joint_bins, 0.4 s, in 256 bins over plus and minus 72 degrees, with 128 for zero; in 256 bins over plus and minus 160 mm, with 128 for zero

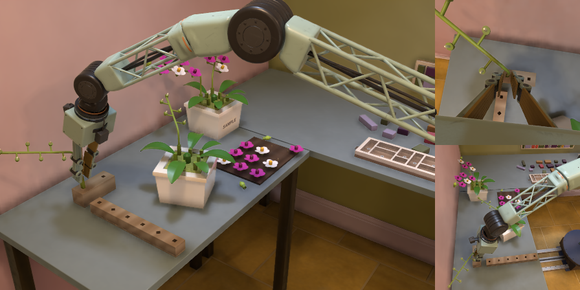R joints -15 66 53 -9 43 20, 1154 262 103, 34 -2 -94, 0 -100 2, 22. Torso joints 160. Camera 65 1077 921, 51 -71 -49, -81 -59 1

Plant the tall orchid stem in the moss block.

128 129 127 128 128 128 31 128
